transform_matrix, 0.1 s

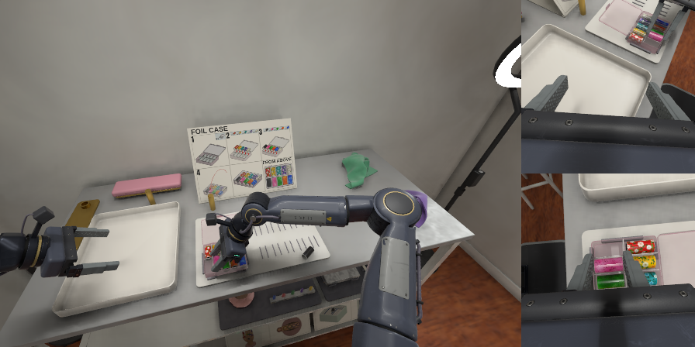R 441 25 814, -1 56 -83, 100 0 -1, 40. L 472 283 915, 32 -69 -64, -91 -43 0, 110. Base. Camera 57 -19 1415, 77 -18 -61, -23 -97 0
right matrix: 0.000 1.000 -0.008 0.441 0.826 0.004 0.563 0.025 0.564 -0.007 -0.826 0.814; gripper: 0.040
left matrix: 0.275 -0.905 0.324 0.472 -0.581 -0.425 -0.694 0.283 0.766 0.003 -0.643 0.915; gripper: 0.110
base: 0.000 0.000 0.000

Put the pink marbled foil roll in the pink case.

right matrix: 0.000 1.000 -0.006 0.441 0.826 0.004 0.563 0.026 0.563 -0.005 -0.826 0.813; gripper: 0.055
